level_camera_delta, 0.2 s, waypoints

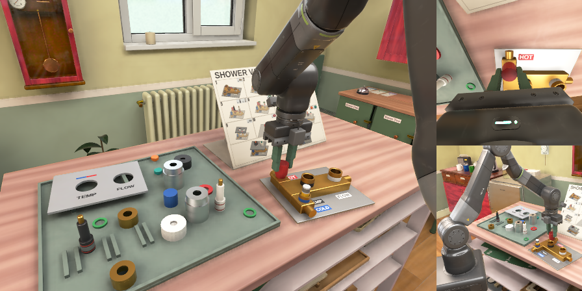R 178 350 594, 0 100 0, 91 0 42, 32. Base. Camera 418, 1 45 89, 100 -3 0

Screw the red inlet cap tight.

R501503499500535500490 B500500500
